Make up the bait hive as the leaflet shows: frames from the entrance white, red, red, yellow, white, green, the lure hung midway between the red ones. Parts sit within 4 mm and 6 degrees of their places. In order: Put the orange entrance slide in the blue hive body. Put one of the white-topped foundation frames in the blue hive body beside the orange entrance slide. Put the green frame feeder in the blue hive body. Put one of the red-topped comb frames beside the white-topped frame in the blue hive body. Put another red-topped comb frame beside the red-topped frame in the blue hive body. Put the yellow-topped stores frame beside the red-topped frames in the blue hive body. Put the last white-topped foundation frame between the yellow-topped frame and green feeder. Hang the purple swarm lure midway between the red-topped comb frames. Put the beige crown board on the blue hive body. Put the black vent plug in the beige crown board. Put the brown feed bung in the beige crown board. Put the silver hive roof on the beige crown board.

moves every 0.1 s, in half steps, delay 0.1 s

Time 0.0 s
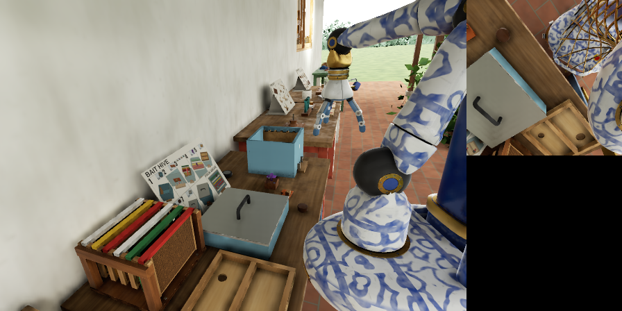C523 R578567453499600500501500400142t500418647i571541647m429541647e616497382

hold
R500494500
R500480500e500482500
R500464500e500464500
R500454500e500454500
R500452500e500456500
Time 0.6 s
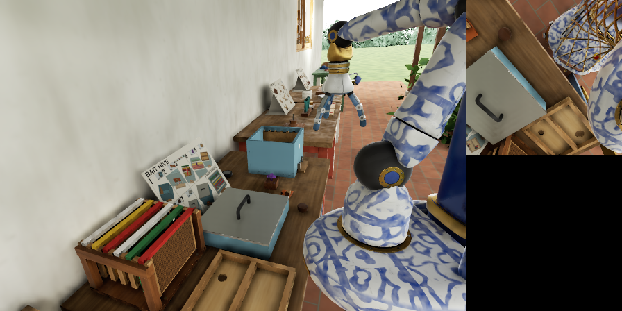C523 R578561453499600500501500400142t500418647i571541647m429541647e616493382

R500456500e500456500
R500468500e500458502
R500484500
R500496500
hold
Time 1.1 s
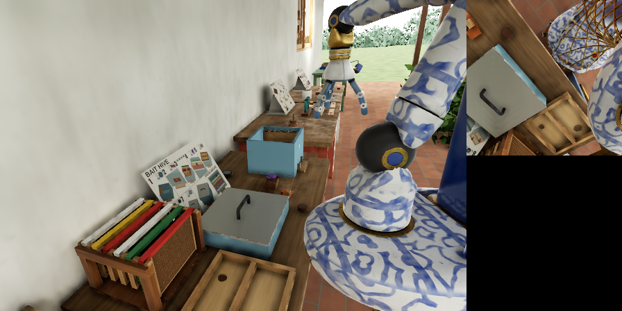C523 R578553453499600499501499400142t500418647i571541647m429541647e616483382

hold
hold
hold
B497498500
B493496500
B487493501
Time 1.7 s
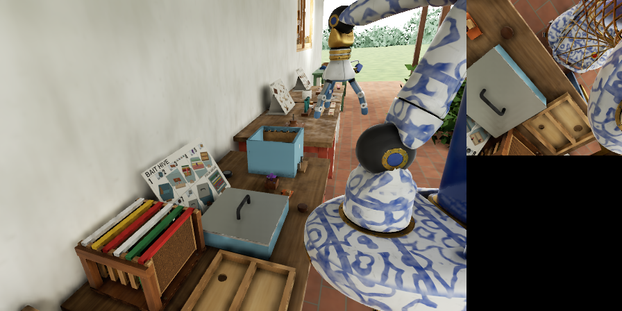C523 R578553453500600500501500400142t500418647i571541647m429541647e617483382

B482490501
B477487501
B472484501
B468482502
B465480502
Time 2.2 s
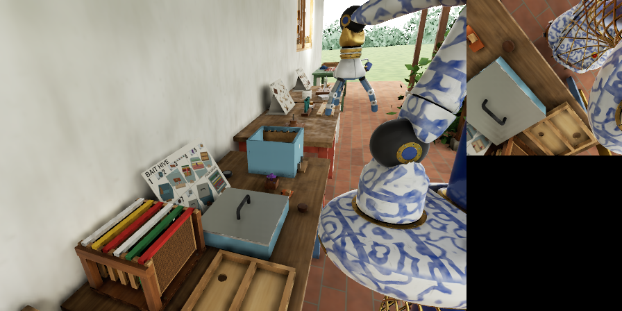C523 R590553460500600500501500400142t500418647i571541647m429541647e627483388

B461478502
B458475502
B455474502
B453473503
B454474503
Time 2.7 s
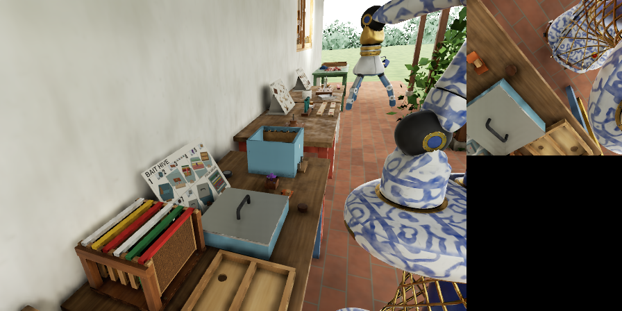C523 R611553473499600499502499400142t500418647i571541647m429541647e649483401

B453473502
B452473502
B454474503
B455474503
B458476502
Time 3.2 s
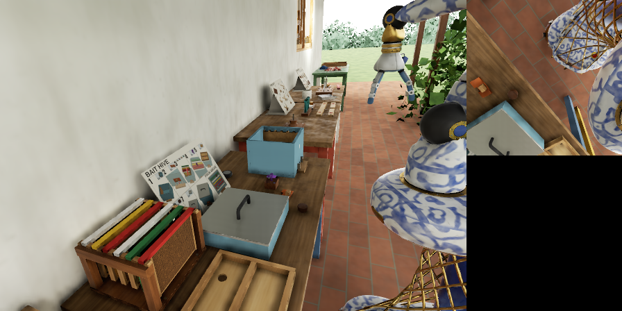C523 R635553487499600499503500400142t500418647i571541647m429541647e673483415

B460477502
B464479502
B467481501
B471484501
B477487501
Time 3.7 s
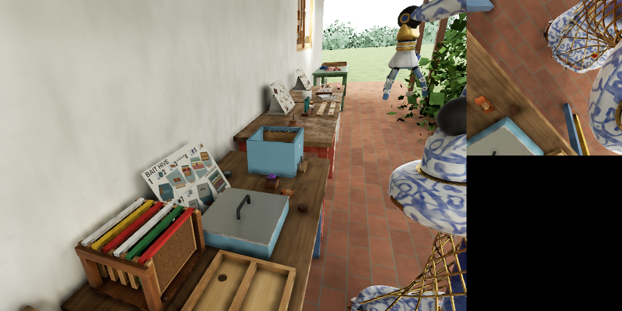C523 R654553499499600499503499400142t500418647i571541647m429541647e693483428

B482490501
B486492501
B491495501
hold
hold
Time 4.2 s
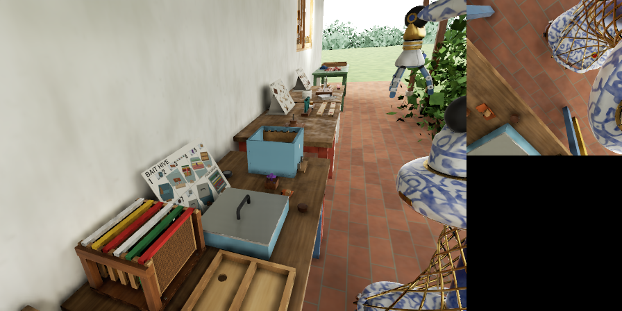C523 R662553503499600499504499400142t500418647i571541647m429541647e702483433

hold
hold
hold
hold
R474500501500506500500t500504500i497498500m503498500
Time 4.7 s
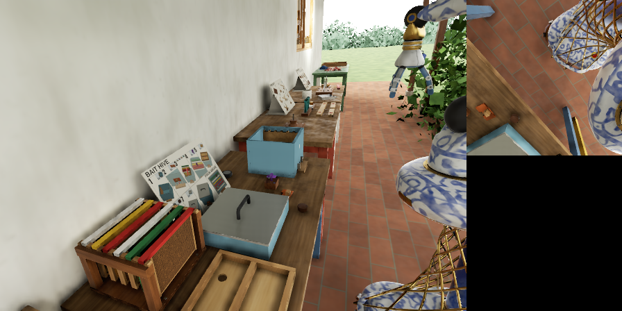C523 R661553503499600500504500400142t500418647i571541647m429541647e702483433

R443500503500512502500t500509500i492495500m508495500
R413500503501520504500t500512500i490494500m510494500
R395500505501524504500t500510500i491495500m509495500
R387500504501526506500t500507500i491495500m509495500
R384500506501526506500t500505500i491495500m509495500
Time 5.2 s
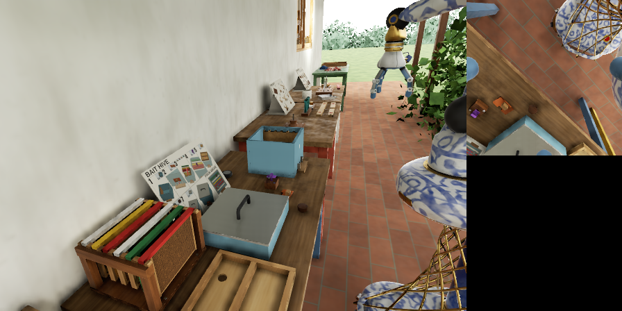C523 R642553504498600500488500401121t500432647i559534647m441534647e691479437

R385500504501526506500t500505500i491495500m509495500
R382498505501526506500t500506500i491495500m509495500
R384498506501526506500t500507500i491495500m509495500
R382500505501526506500t500508500i491495500m509495500
R382504505501528508500t500508500i490494500m510494500
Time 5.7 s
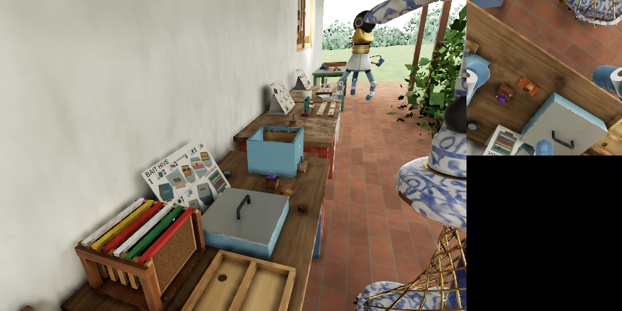C523 R611553505495600501465499406094t500441647i546526647m454526647e662474437

R384508506501528508500t500508500i490494500m510494500
R387516504501530508500t500508500i490494500m510494500
R389526504501532508500t500508500i489494500m511494500
R393540505501534508500t500511500i489494500m511494500
R399554503501534508500t500512499i495497499m505497499
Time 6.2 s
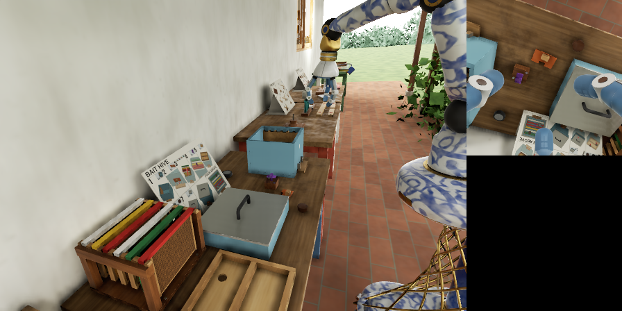C523 R581558505491599504441497420062t500454647i531518647m469518647e632480436

R413568505501534510500t500513499i495497499m505497499
R423582504499536510500t500512500e429544501
R437594502499536510500t500505499i490494497m510494497e436546500
R451602502499534510500t500501500i499499500m501499500e445544501
R468608502499532510500t500502500i499500500m501500500e453542504
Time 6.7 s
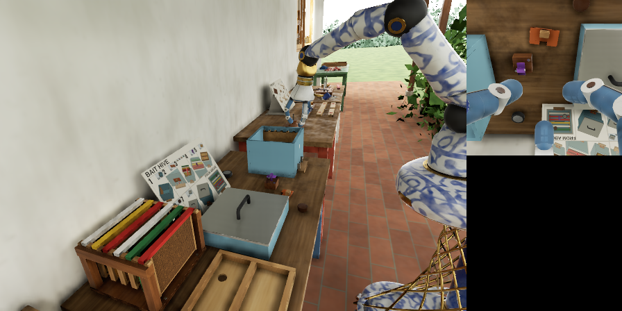C523 R560579506486599506419492443037t500470646i521512645m479512645e611492436

R477612503499532510500t500512497i491495496m509495496e457540507
R488614500499530508500t500501500i502501501m498501501e463540509
R498614500499528508500t500499501e466540514
R502614500499526508500e467542518
R502616500499526508500i503502501e467548524
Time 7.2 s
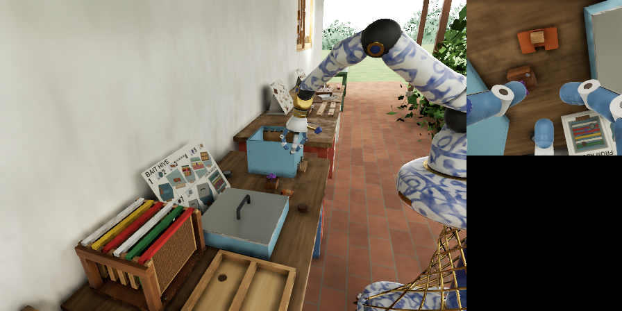C523 R555609506482598509407486467037t500472646i522513646m478513646e600504439

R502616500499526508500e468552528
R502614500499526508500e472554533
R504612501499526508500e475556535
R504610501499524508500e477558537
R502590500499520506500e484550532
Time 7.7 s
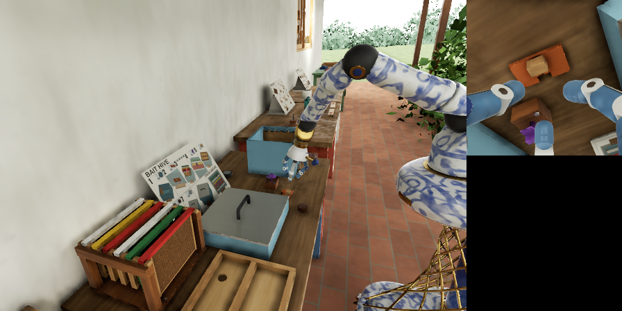C523 R555640506479597512403480490039t500472647i524514647m476514647e591519446

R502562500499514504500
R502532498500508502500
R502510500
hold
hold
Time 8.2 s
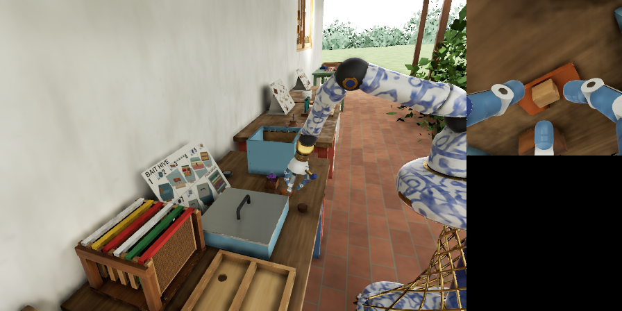C523 R556651506478597513402478499039t500472647i524514647m476514647e588527451

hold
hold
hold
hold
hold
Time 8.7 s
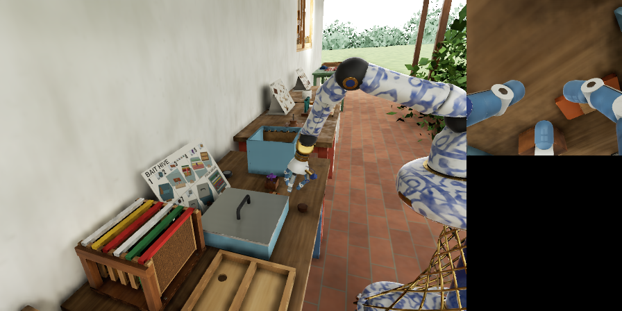C523 R556651506478597513403478499039t500472647i524514647m476514647e588527452

R500490500502492500500
R498480500504482499500
R496472499506472497500
R492468501507466495500
R486472500507464493500
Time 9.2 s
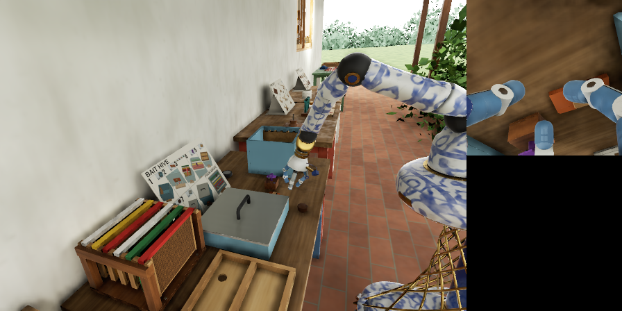C523 R555647506477596513404479483039t500472647i524514647m476514647e590524451

R478478501509462493500
R469486502509462495500
R465492504509462495500
R465500504509462495500e489518493
R466506502509462495500
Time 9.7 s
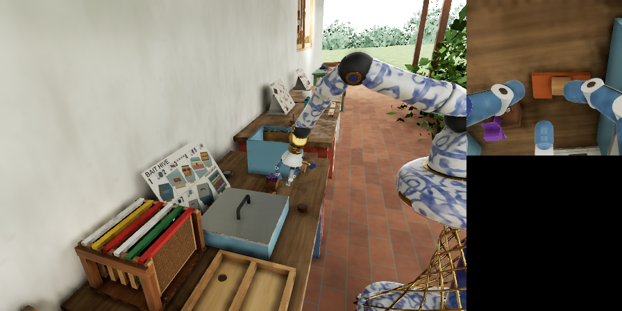C523 R548642507478597513415487449039t500472647i524514647m476514647e590523450

R470512500509464495500
R478518501509464495500
R484526502509462495500
R490530501509464495500
R496528499506472497500
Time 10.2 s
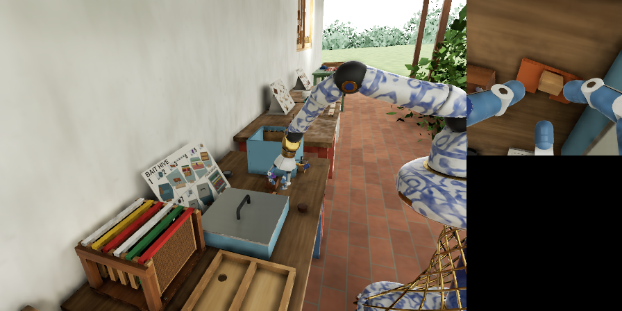C523 R541648507478597513437496423039t500472647i524514647m476514647e587529451

R498520500504480499500
R500512500504488499500
R502504500502496500500
hold
hold
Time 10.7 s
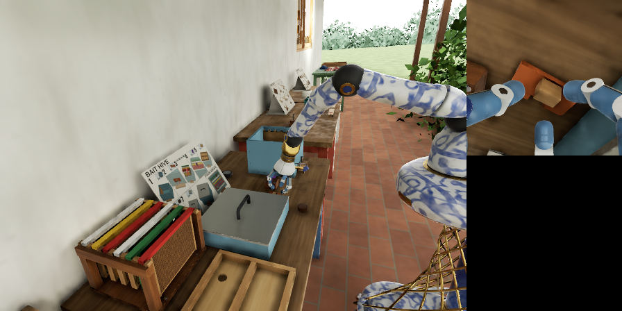C523 R541651507477597513447499415039t500472647i524514647m476514647e587532453

R488510500
R477522503
R477528503
R488526502
R494524503
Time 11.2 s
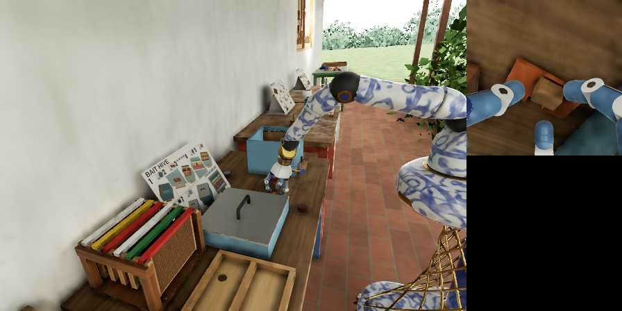C523 R537656507478597513447499415039t500472647i524514647m476514647e586537453

R494522503
R496514501
hold
hold
Rt500503500i498499500m502499500
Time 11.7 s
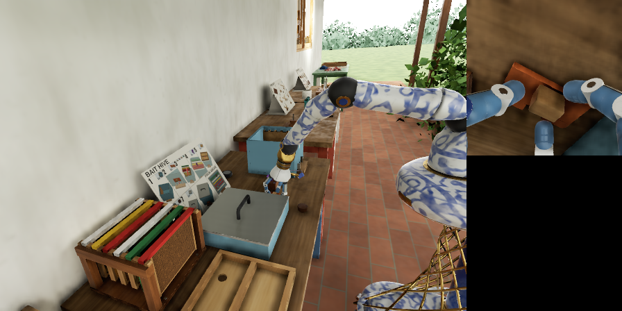C523 R537660508477597513447499415039t500472647i524514647m476514647e585541455

Rt500509500i493496500m507496500
Rt500512500i490494500m510494500
Rt500509500m508496500
Rt500504498i495497498m506497498
Rt500505497i493496496m508496496
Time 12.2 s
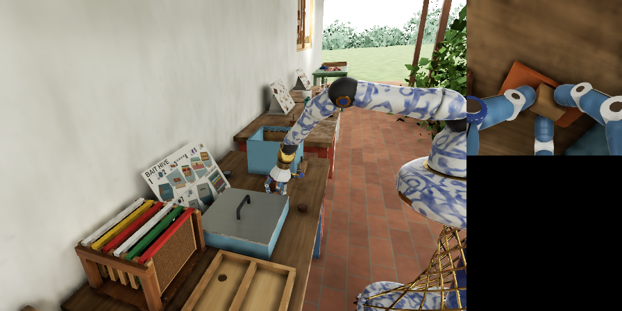C523 R537659508477597513447499415020t500483647i516509647m484509647e585541455

Rm507496496
Rt500506498i492497497m507496497
Rt500505499
hold
Rm508498497
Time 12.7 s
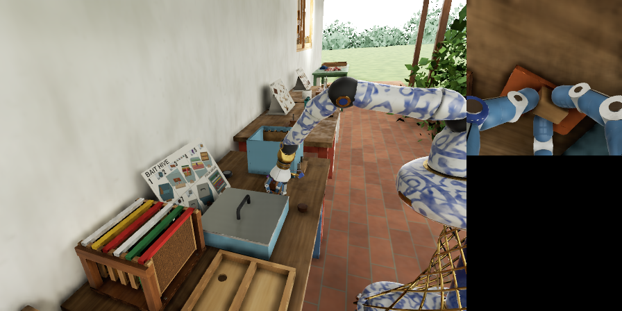C523 R537659508477597513447499415016t500486645i515508646m485508646e585541455

R500498500
R500484500t500502499
R500466500498502502500e503476490
R500448500498506504500e506464487
R500436500497512506500
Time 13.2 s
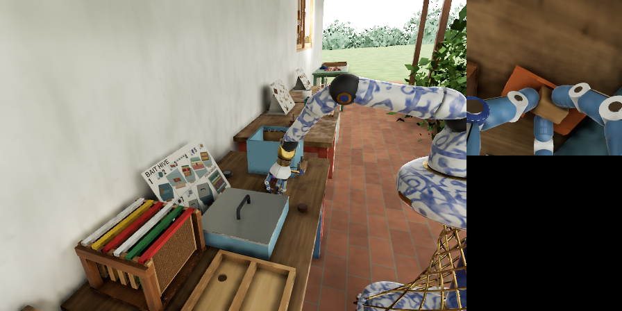C523 R537655508477596513446498416016t500486646i515508646m485508646e585538454

R502422500495520511500i492498497
R502412500492526517500
R502406500490532519500
R502406502490532519500e530432484
R500406500490532519500m508498497
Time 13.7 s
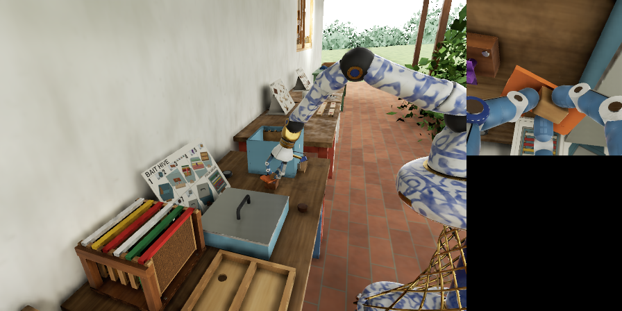C523 R536632508467593513430485430016t500486646i515508646m485508646e592521452

R500406498490532519500
R502406500492532519500
R502406500492532519500
R500406500490532519500
R500406500490532519500e537454466
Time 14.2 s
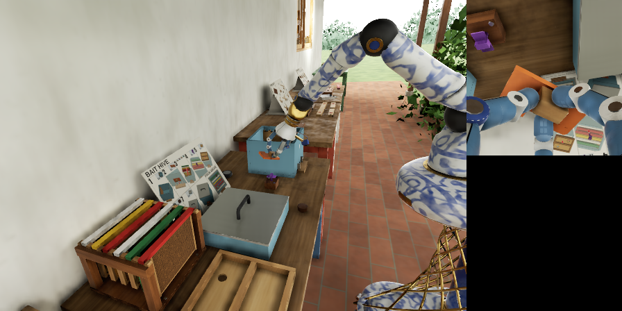C523 R536607508455588517417466456016t500486646i515508646m485508646e602504446

R500406500492534519500
R502410500492532519500m509498496
R509420509490532519500
R520434521487530521500i491498497
R534456537487530521500t500501499i492499497m508499497
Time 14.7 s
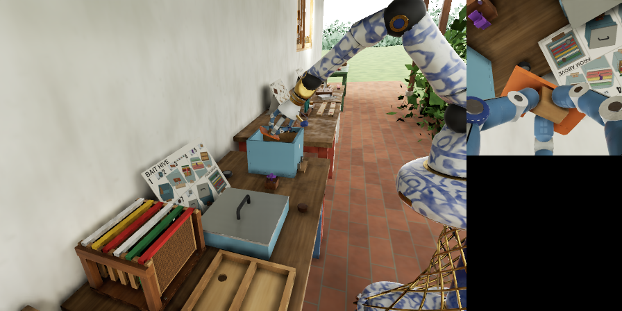C523 R538583509446581524416448485016t500486646i515508646m485508646e612492439

R548474552487530523500
R556488566485528522500e527490538
R562498568483526522500e519496541
R564502571483526524500t500501500e515502544
R563502573483524524500i491499496
